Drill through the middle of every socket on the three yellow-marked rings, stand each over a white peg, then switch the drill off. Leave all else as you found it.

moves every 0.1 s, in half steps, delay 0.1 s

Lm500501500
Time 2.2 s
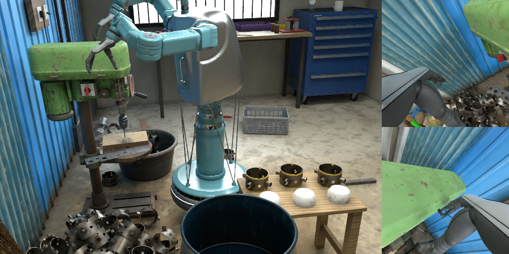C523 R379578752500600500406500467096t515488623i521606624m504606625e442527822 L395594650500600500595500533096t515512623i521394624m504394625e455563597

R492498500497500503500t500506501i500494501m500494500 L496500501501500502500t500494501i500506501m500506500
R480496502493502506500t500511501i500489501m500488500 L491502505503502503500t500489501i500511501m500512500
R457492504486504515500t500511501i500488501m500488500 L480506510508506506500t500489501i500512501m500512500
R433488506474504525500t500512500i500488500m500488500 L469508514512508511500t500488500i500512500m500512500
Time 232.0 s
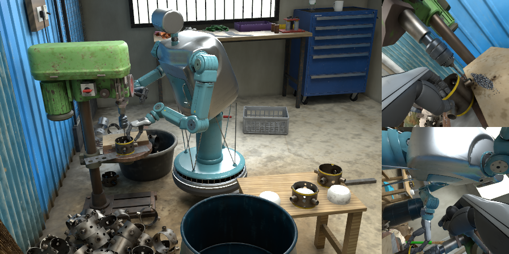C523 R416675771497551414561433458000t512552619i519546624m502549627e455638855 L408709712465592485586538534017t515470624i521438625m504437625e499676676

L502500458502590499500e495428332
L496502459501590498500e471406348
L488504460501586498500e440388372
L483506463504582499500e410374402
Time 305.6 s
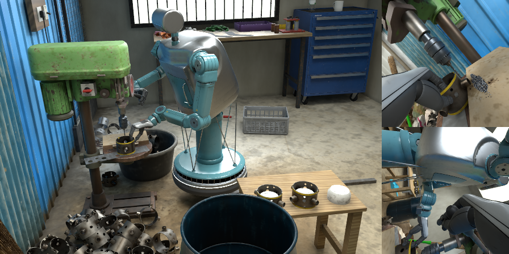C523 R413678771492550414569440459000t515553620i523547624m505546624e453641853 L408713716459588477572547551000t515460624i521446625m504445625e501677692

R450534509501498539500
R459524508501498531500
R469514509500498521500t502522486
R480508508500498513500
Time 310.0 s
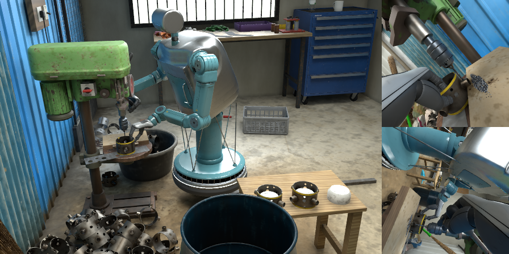C523 R396688771471543414587474458000t514555619i521545624m505546624e447649848 L408713716459588477572547551000t515460624i521446625m504445625e501677692

R496498507
R496498507500496500500
hold
hold
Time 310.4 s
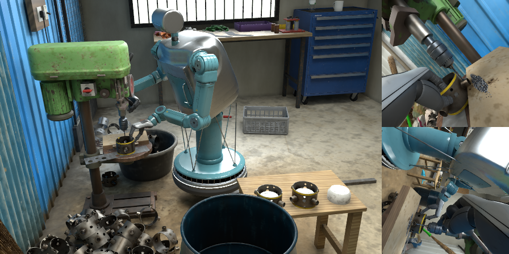C523 R396689771471543414587475458000t514555619i521545624m505546624e447649848 L408713716459588477572547551000t515460624i521446625m504445625e501677692

hold
R469506507499498519500
R436514509500498542500
R417512508501498552500
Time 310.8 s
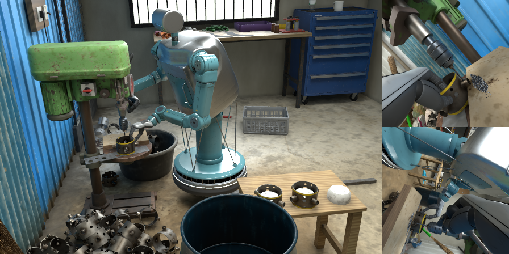C523 R394689771469541414589480458000t514555619i521545624m505546624e446649848 L408713716459588477572547551000t515460624i521446625m504445625e501677692

R415504509502498556500
R413496510502500556500e467518481
R413486510502500556500e467516481
R419480510503498551500
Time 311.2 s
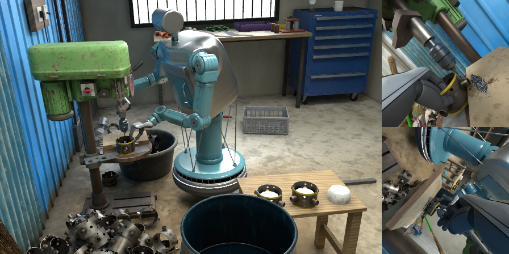C523 R376691771455526414589516458000t514555619i521545624m505546624e439654843 L408713716459588477572546551000t515460624i521446625m504445625e501677692

R431476508501498546500
R450478509502500535500
R467482510503500522500
R484488509503498511500
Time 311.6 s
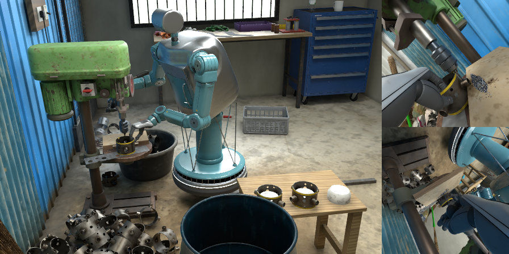C523 R361686771449510414579544458000t514555619i521545624m505546624e434656840 L408713716459588477572546551000t515460624i521446625m504445625e501677692

R488490508502500506500
R488490508
hold
R488490508
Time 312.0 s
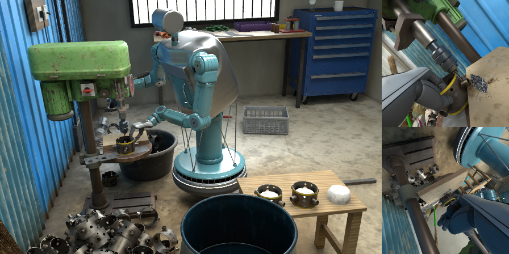C523 R360686771448507415577548457000t514555619i521545624m505546624e434657839 L408713716459588477572547551000t515460624i521446625m504445625e501677692

R488490508503496503500
hold
R488490508
hold
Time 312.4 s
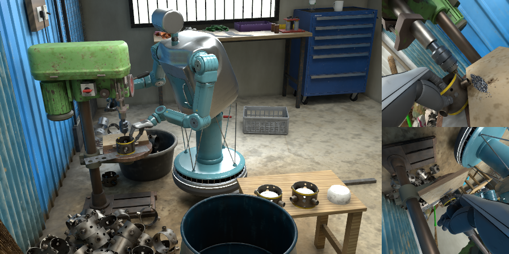C523 R360686771448507415576549457000t514555619i521545624m505546624e434657839 L408713716459588477572546551000t515460624i521446625m504445625e501677692

R488490508
R486490508
R486490508503496503500
hold
